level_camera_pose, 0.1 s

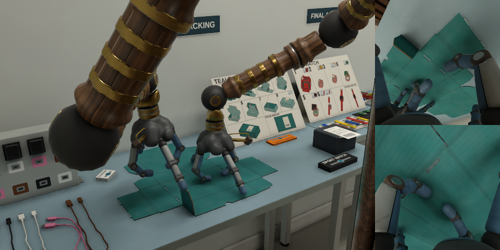R 76 587 1092, 1 100 -2, -86 0 -51, 41, tips 0 -30 163, 146 0 157, 0 30 163, -146 0 157. L -100 487 960, 10 99 5, -86 11 -50, 40, tips 0 30 163, 146 0 158, 0 -29 163, -146 0 157. Base. Camera 590, -1 34 94, 100 4 0
R519647523501600498414500449041t500500500i500500500m500500500r500500500 L475622490510599505414511450040t500500500i500500500m500500500r500500500 B500500500

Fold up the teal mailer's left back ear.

R520650523502600498414500450071t500486508i501500499m498516510 L467624501507600504414508450040i501500500
